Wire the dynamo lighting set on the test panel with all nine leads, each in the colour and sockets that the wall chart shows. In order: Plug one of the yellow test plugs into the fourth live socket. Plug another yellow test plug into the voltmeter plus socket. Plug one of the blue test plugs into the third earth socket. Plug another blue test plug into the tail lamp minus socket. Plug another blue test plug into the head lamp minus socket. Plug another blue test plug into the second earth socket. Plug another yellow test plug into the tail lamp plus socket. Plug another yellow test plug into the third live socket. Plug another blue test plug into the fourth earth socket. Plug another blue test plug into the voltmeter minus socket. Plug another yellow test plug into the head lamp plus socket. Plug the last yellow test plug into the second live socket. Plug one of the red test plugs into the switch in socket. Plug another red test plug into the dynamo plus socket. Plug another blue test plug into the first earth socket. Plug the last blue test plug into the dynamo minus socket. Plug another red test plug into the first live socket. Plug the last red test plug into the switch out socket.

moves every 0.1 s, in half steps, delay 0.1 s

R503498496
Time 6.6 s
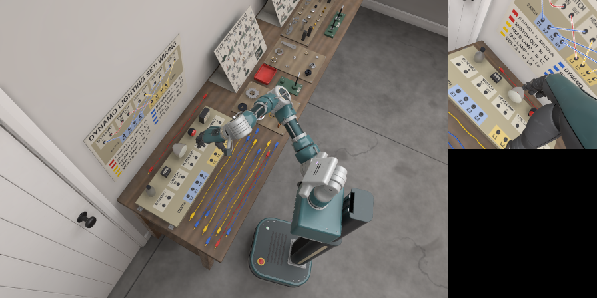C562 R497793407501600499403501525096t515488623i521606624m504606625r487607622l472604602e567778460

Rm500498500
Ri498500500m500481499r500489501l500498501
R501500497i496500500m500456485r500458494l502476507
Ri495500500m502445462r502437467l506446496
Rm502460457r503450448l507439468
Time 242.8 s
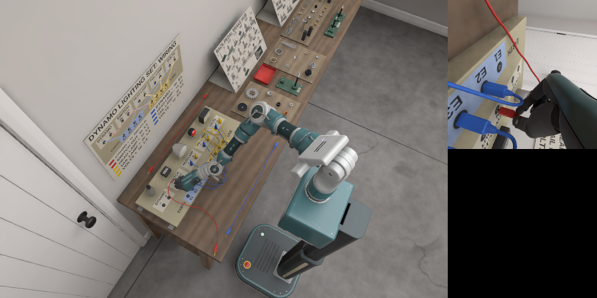C562 R455855394426557536455497411000t515537625i516554626m506544574r490540566l479539559e551773437

R501502497m500500497r500500497
R502506499t503525490i504477489m500500497r500500497l501501498
R502512499t503525489i504476488m500500497l501501498
R501516502m500500497r500500497l500501498
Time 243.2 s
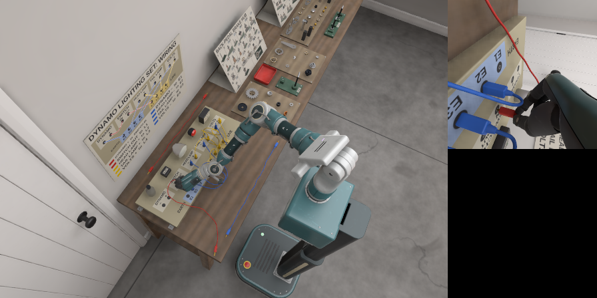C562 R455855394426557536455497411000t515539625i517554626m506544570r491540562l479540556e551774437

R504518503i504476489m500500497r500500497l500500498
R505522504m500500497l500500498
R505524504m500500497r499501498l500501498
R505526504
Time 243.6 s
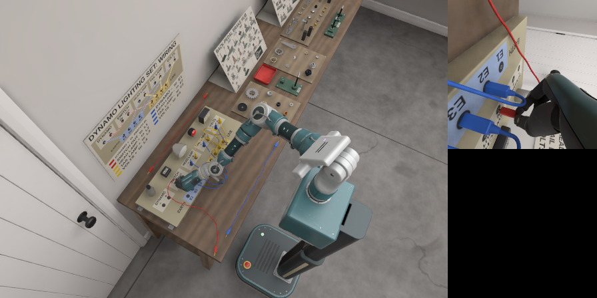C562 R455855394425556536455496411000t513540624i516554626m506544566r491540559l479540553e552775436

R505526504m500501498r500501498l500501498
hold
hold
R506528506t505524490m500500499r499502499
hold
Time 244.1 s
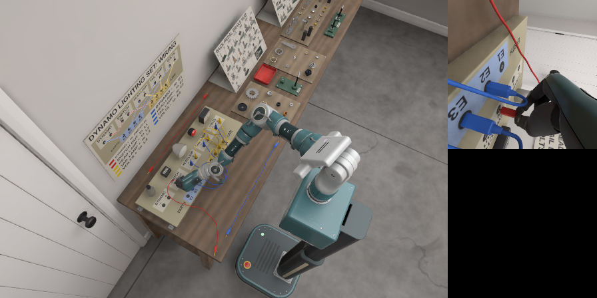C562 R455855394425556535455496411000t512540624i516555626m506545563r490541556l478542551e552776436

R506530506
R504530507
hold
hold
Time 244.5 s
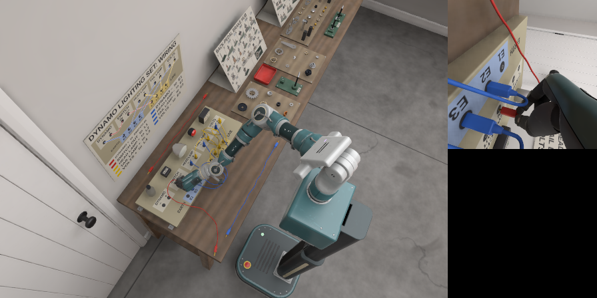C562 R455855394425555535455495411000t512541624i516555626m506545563r490543556l478542551e552777436

R507532508
hold
R506534510
R506534510
hold
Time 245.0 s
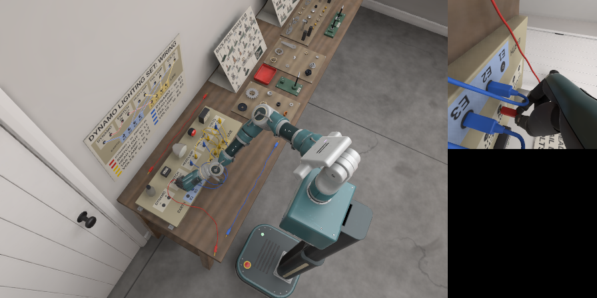C562 R456857394425556535455495411000t512541624i516555626m506545563r490543556l478542551e553777437

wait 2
R502512503
R499500498t505517493i504480491m500500502r500500501l500500501
R498498497t503502498i501495497m500499505r501497503l501497503
R501496497t502489500i499509499m500500507r500498506l501498505
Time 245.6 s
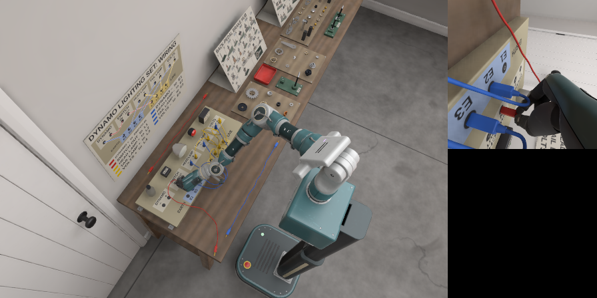C562 R456856394426557535455496411000t513541624i516555626m506545563r490543556l478542551e552776437

R509488495500502500500t501487500i499512499m500499508r500498508l501498507e495482503
R516474489496504497500t501487501i499512500
R527452474484512495500t500494500i499506500m500499504r500500504
R537442456470522492500t500499500i500501500l500500501
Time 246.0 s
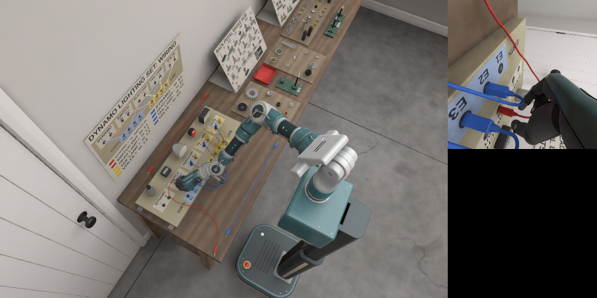C562 R457854394427558536453496412011t515528624i515565625m507544572r490540564l479539558e551772438

R546444440459530488500i500499500l500500501
R550454429454534487500e503492505
R552468421453536485500e501510497
R552478416451536486500e501530490
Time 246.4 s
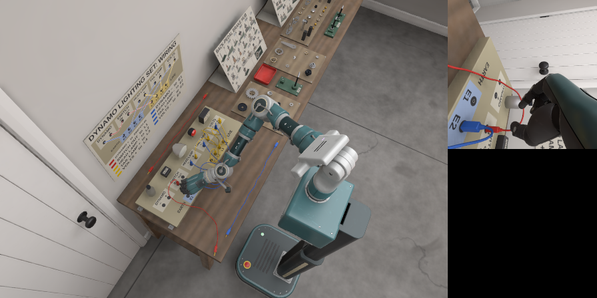C562 R466844382438572531437478426013t515527624i515567625m507543574r490540566l479539560e553767441

R552486413451536486500e504544486
R553492415451536486500e504556479
R551498414451536486500e508566473
R551504414451536486500e511572466
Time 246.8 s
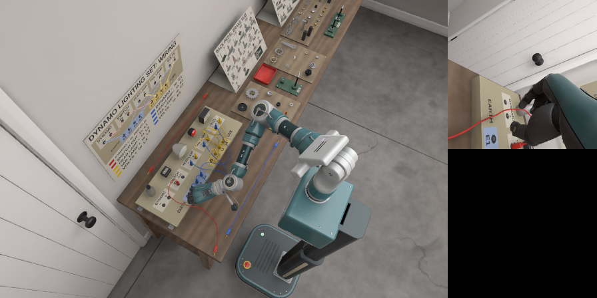C562 R478841365453587517418465455013t515527624i515567625m507543574r490540566l479539560e553775438

R552508416451536486500e513576461
R553514415451534486500e517578456
R552520416451534486500e524582448
R550524417451536486500e530582442
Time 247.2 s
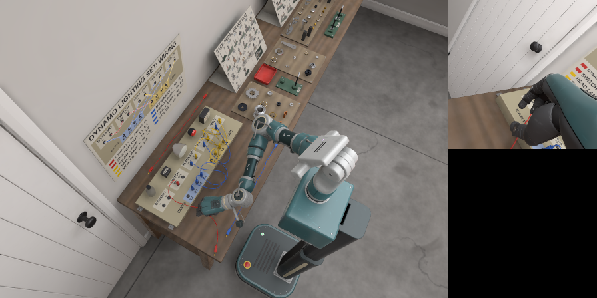C562 R489843347465593495407464491013t515527624i515567625m507543574r490540566l479539560e555791429

R549532420451536486500e537582438
R548538423451536486500e546578438
R543548430451534486500e554570440
R538554440453534485500e557560445
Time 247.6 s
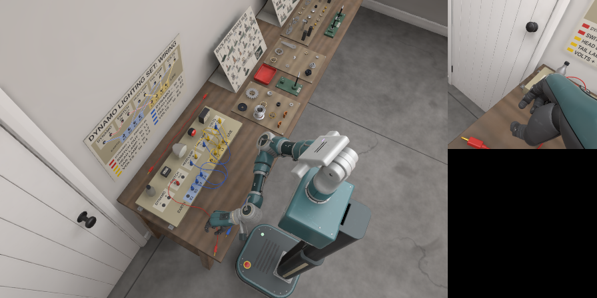C562 R499849330470591471406477526013t515527624i515567625m507543574r490540566l479539560e563808417

R527560458458530487500e552546457
R515558473467524491500e542532469
R505546488481514495500
R500530496491506496500
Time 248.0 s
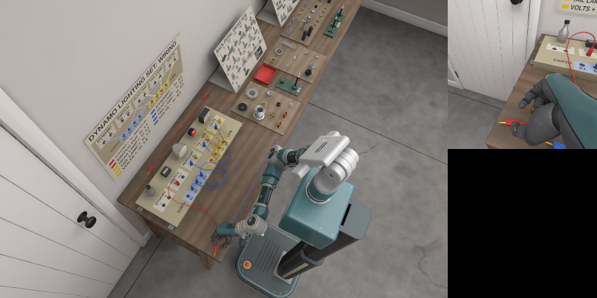C562 R505860320469582451413497550013t515527624i515567625m507543574r490540566l479539560e573818408

R497514499497502499500
hold
hold
hold
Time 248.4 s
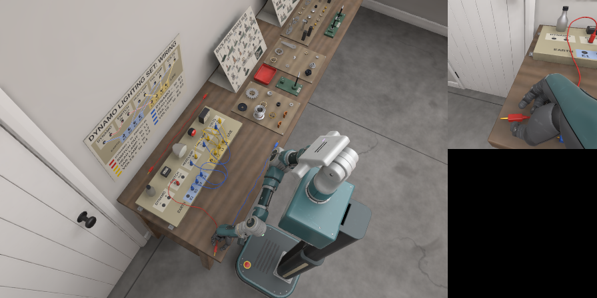C562 R505864320469580448415501552013t515527624i515567625m507543574r490540566l479539560e575819406

hold
hold
R502502499
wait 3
R498500497500494500500
R494502497500482500500
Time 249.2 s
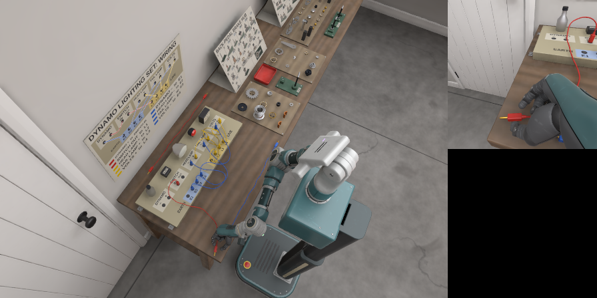C562 R505864320469580449415500552013t515527624i515567625m507543574r490540566l479539560e575819407

R490504499503472501500
R488504500503468501500
R489504497502468499500e461466533
R489506497502468499500
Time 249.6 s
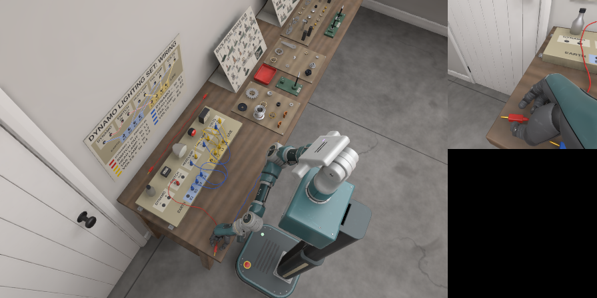C562 R503865320478580445407500537013t515527624i515567625m507543574r490540566l479539560e572815411

R492506498502474499500
R496508497
R501510497500496500500
R503512496
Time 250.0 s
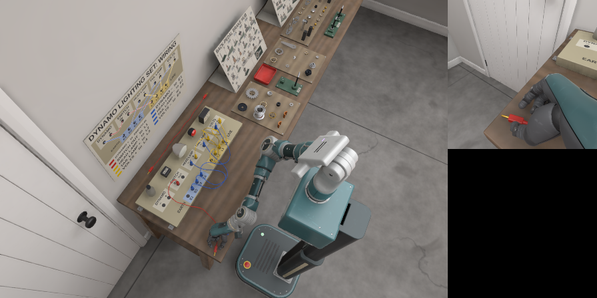C562 R502866320488581443402500521013t515527624i515567625m507543574r490540566l479539560e566810416

R503512496
R501512497
R501512497
R499512498
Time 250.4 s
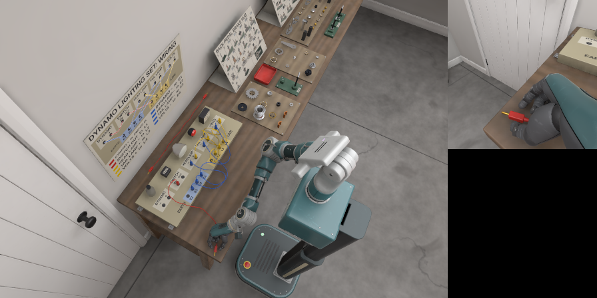C562 R502868319488581442402500521013t515527624i515567625m507543574r490540566l479539560e567811415

R501512497
R501500497
hold
hold
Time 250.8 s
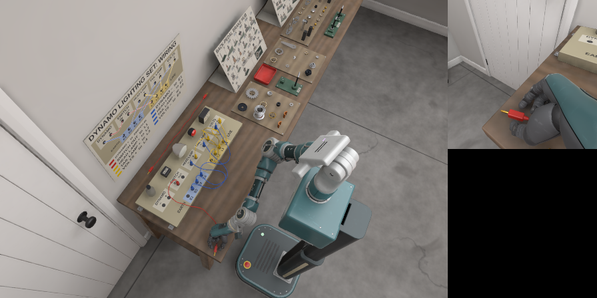C562 R502870320488581442402500521012t516528624i515567625m507543574r490540566l479539560e567811415

hold
R502500499
hold
Rt500502500i500498500
Rt500504500i500496500
Rt500505500
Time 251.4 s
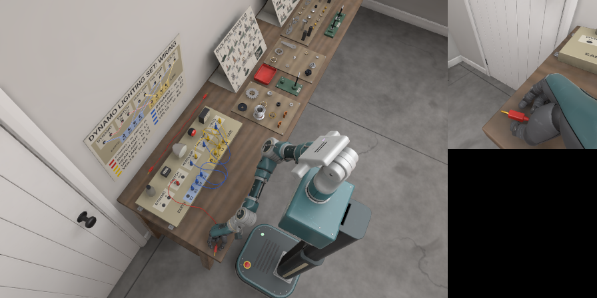C562 R502869319488581442402500521012t515528624i515566625m507543574r490540566l479539560e567811415

Rt499504500i500496500
Rt499504500i500496500
Rt499504500i500496500
Rt500504500i501496500
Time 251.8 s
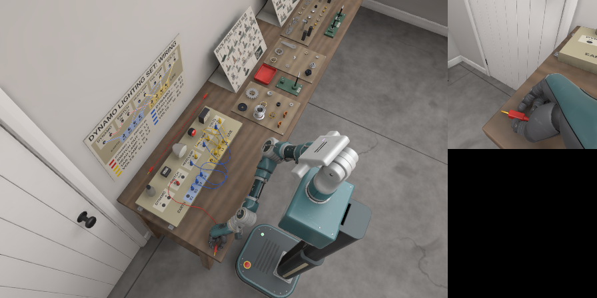C562 R502869319488581442402500521004t515533624i515561625m507543574r490540566l479539560e567811415

Rt500505500i501495500
Rt500503499i500497499
Rt500508497i501492497m500500498r500500498l500501498
Rt501512495i502489495m500500497r500500497l501500497
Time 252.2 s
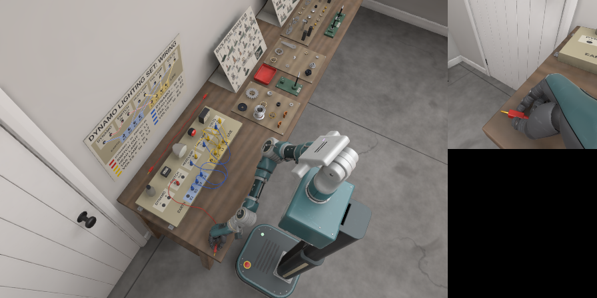C562 R502869320488581442402500521001t515535625i516559626m507543574r490540566l479539560e567811415

Rt500508498i501494498m500500497l501500497
Rt500506498i500496498m500500497r500500497l501501497
Rm500500497r500500497l500500498
Rm500500497l500500498
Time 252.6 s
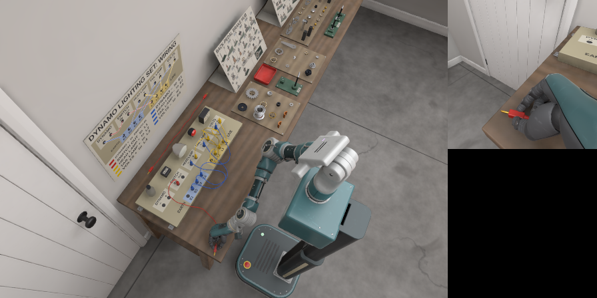C562 R502869320488581442402500521000t515536624i516559625m507544571r490540562l479539556e567811415

Rt501505499i501494499m500500497r500501497l500501498
hold
Rm500500497
hold
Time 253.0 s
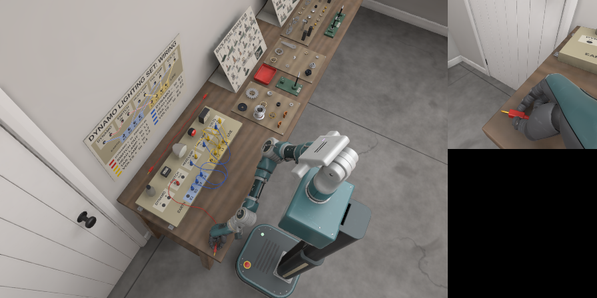C562 R502869319488581442402500521001t515536624i516559625m507544567r490541559l479541553e567812415

R500498500
R500482504503498501500
R497462511510496501500
R484434525524490507500e454454528
R468418536538484511500t501507498m500501500r500501499l500500499e429432533
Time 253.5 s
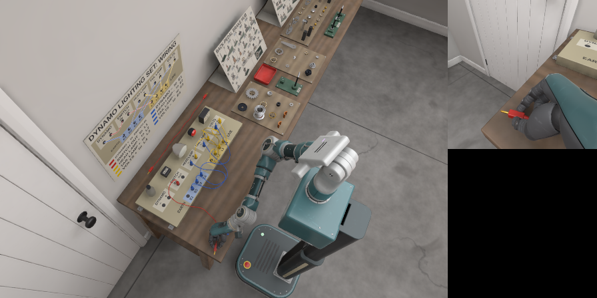C562 R502866321488582444402499520001t515535624i516558625m507544565r490541559l479541553e566810417

R449416549549480514500e416414531
R439426555555478513500t501508497i501493497m500501499e417408523
R430438560556476514500t500509497i501491497r499501499l500501499e425404517
R425446563556476514500t500505498i500495498e433406512
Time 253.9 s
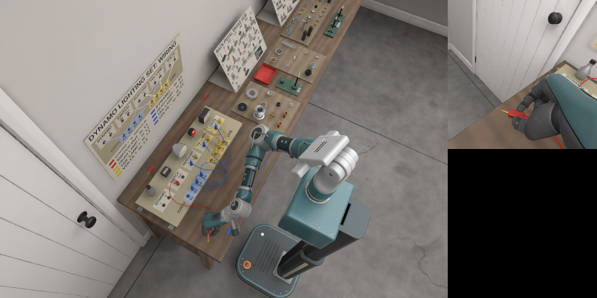C562 R493850332486595471401486504001t516536624i516559625m507545565r490542558l478541552e550794422

R422456566556478514500i501495499e444410506
R421462567555478513500l501500500e453416501
R419472568555478513500m500499501l501499501e460422497
R417478569556476514500e467434493
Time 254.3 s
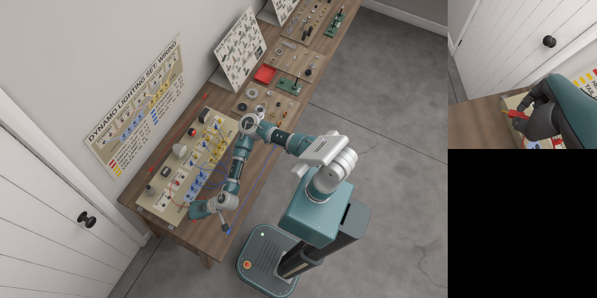C562 R476841347478597507404480480001t515536624i516559625m507545564r490543557l478542552e538775424

R419488568556476514500t501506499i501494498r500500501e470444487
R420498570554478515500
R421516567554478515500t501508498i501492497m500501499r500500499l500500499e485496481
R428534563554476515500t501509497i501491497l500501499e497532483
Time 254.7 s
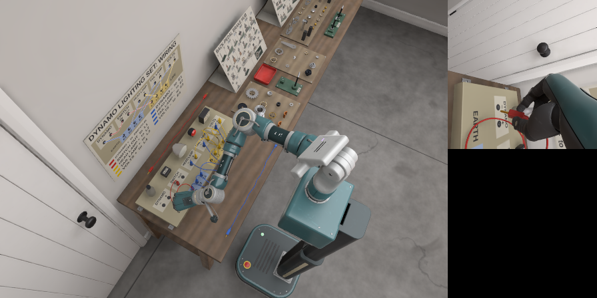C562 R458838363465585539411483457001t516535624i516558625m507544565r490542558l479541553e532764422

R449554544551478513500t501511496i501490496m500501498e506562478
R472566527544482512500t501512496i502489496r500501499l500501499e514578476
R489560509530488508500t501513495i502487495e514566476
R498542501515494506500t501513496e508540482
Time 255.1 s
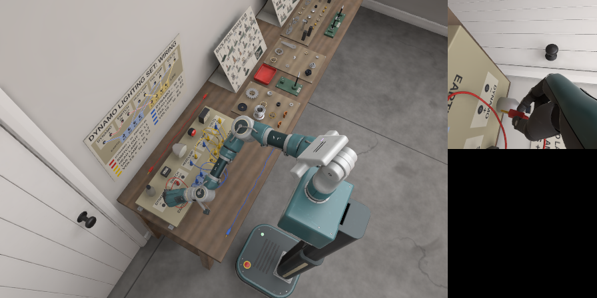C562 R446847375450564559420494440001t516536624i516558625m507545563r490543557l478542551e533773417

R501520497t501511497i502490497e501516490
R503508496500498500500t500506498i501494498e501506497
Ri501495499
Rt500506498m500499501r500499501l501499501
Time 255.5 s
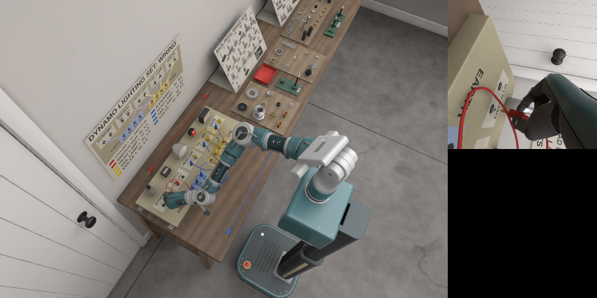C562 R445852375447559561422496437001t516536624i516559625m507545563r490543556l478542551e533779415

hold
Rm499499502
hold
hold
R502504499
